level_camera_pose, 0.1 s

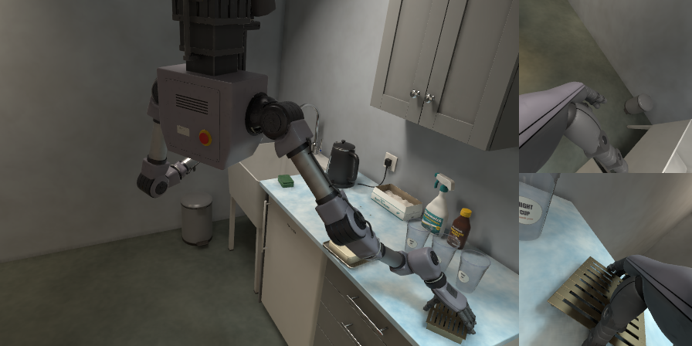R 658 898 880, 7 100 1, 85 -5 -52, 96, tips 15 -19 120, 27 119 118, 5 110 126, -16 109 121, -43 117 92. L -239 706 1644, 38 57 73, 84 -54 -1, 96, tips 15 12 123, 26 -105 124, 5 -106 125, -16 -106 122, -40 -102 103. Base. Camera 914, 2 43 90, 100 -5 0
R665724470507600501585495448096t500500500i500500500m500500500r500500500l500500500 L440676661538557573584446499096t500500500i500500500m500500500r500500500l500500500 B500500500

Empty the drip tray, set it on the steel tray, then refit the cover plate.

R665725470507600501585495448092t502516504i499489505m500488501r501486503
